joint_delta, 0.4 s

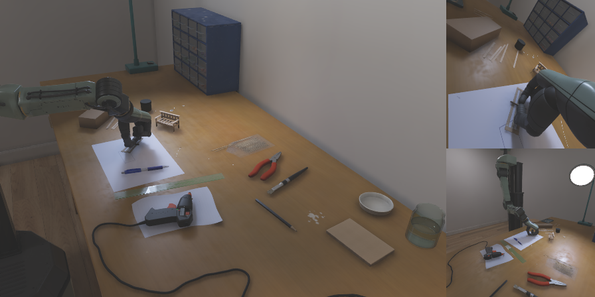R joints -70 22 73 33 -78 -64, 167 579 1, 0 0 -100, -67 75 0, 0, tips 22 46 128, 25 65 131, 8 53 78, -13 50 70. Torso joints 636. Camera 1296 314 626, -77 41 -49, 46 89 2

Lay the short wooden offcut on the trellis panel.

R500500500500500500512t501488501i498513500m500499509r500498509
